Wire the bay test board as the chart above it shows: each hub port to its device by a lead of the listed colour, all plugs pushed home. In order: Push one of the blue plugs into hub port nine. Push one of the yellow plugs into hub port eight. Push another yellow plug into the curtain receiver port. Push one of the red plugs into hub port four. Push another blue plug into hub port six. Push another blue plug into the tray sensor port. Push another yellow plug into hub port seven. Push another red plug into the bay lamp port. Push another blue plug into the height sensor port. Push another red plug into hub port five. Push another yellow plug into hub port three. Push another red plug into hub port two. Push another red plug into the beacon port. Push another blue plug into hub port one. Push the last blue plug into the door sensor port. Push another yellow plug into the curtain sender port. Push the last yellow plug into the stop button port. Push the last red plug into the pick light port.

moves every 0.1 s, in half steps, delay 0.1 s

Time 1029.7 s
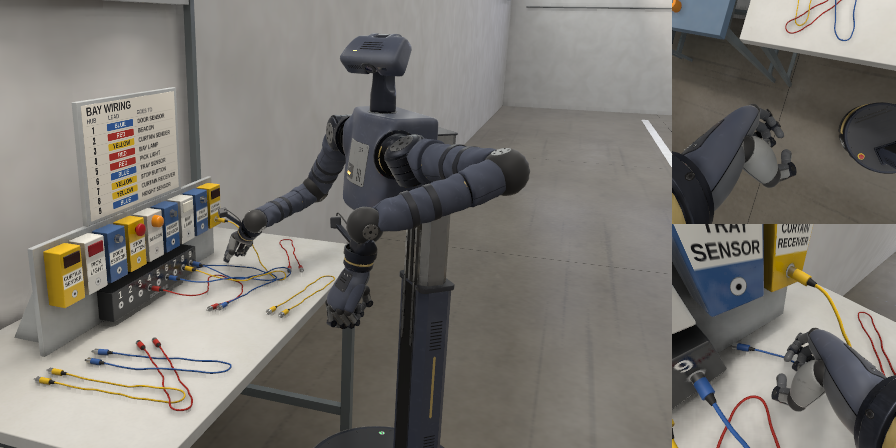C517 R412691774453588496491499600011t517529607i518565608m506544574r490540566l479539560e485638813 L515648570539584537575447540011t517471607i518435607m507456574r490459566l479461559e588571582

R489502503500498500500e492492502
R477506508500496500500
R460512515499492502500
R445516518499490502500
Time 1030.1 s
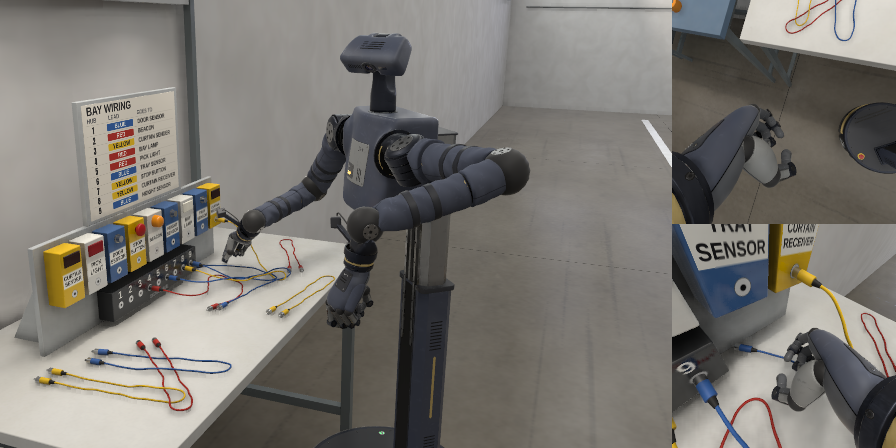C517 R410691775454588496489499599011t517529607i518565608m506544574r490540566l479539560e484637813 L515648570539584537575447540011t517471607i518435607m507456574r490459566l479461559e588570582

R439516519499488502500
R439516519499488502500
R442518519500488500500
R450518516500490500500
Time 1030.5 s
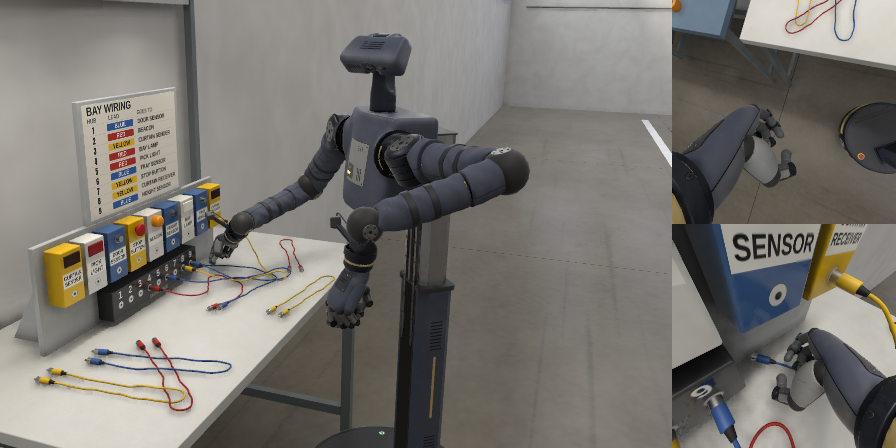C517 R397695779453588491481500598011t517529607i518565608m506544574r490540566l479539560e481636813 L515648570539584537575447540011t517471607i518435607m507456574r490459566l479461559e588570582

R467522510499494502500
R485524503499496502500e492502493
R495520502
R497512501
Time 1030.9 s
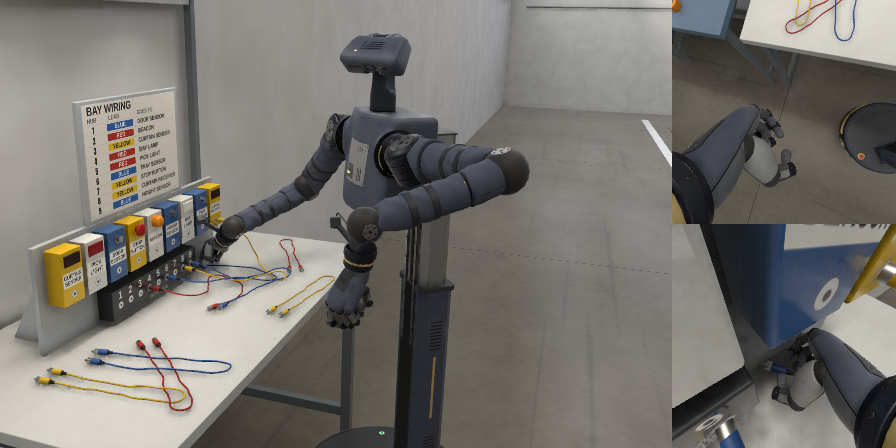C517 R389701781453588488475500597011t517529607i518565608m506544574r490540566l479539560e478636811 L515648570539584537575447540011t517471607i518435607m507456574r490459566l479461559e588571582

R500506500
hold
hold
Rt500504500i500496500
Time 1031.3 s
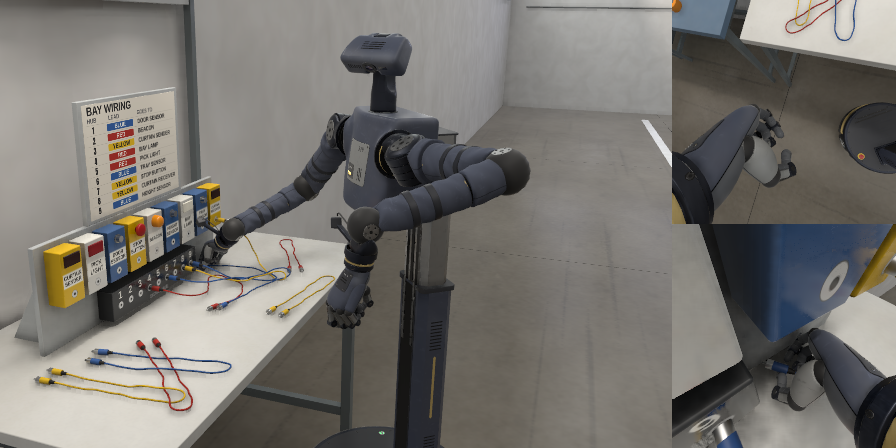C517 R389701781453587488475500597010t518529606i518565608m506544574r490540566l479539560e478637810 L515648570539584537575448540011t517471607i518435607m507456574r490459566l479461559e588570582

Ri500495500
Ri500495500
Rt499498500i500495500
Ri500495500
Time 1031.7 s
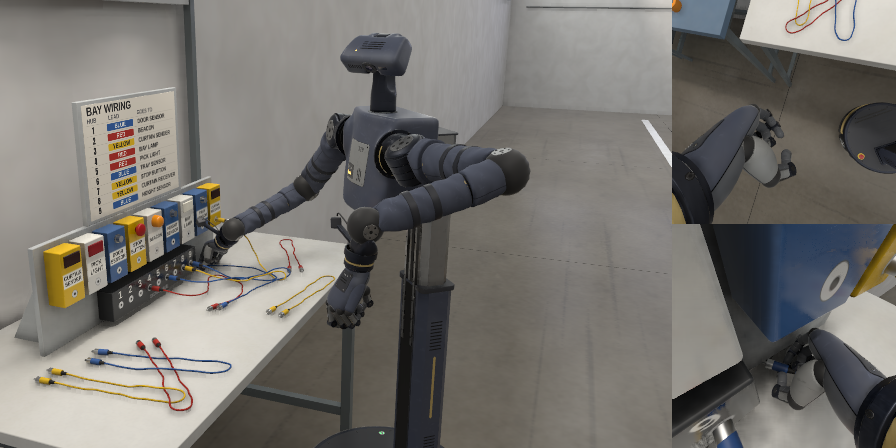C517 R389701781453587488475500597006t518531606i518560608m506544574r490540566l479539560e478637810 L515648570539584537575448540011t517471607i518435607m507456574r490459566l479461559e588571582

Ri500495500 L499500502
R500504500t499500500i500499500
Rt500505499i501497498m500500499r500500499l500500499
Rt501512495i502491494m500500497r500500497l500500497
